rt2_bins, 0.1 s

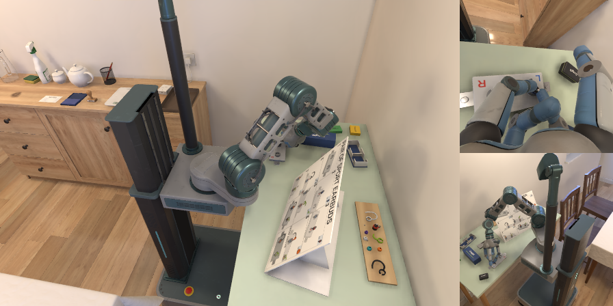R 303 313 40, -49 43 -76, 70 72 -4, 6, tips 0 -12 158, 93 0 158, 0 13 160, 24 0 99. Base. Camera 319 -704 864, -18 73 -66, 98 20 -5

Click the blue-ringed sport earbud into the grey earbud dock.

0 128 127 126 128 128 128 255 128 122 131 128 128 128 128 135 131 128 128 128 128 128 128
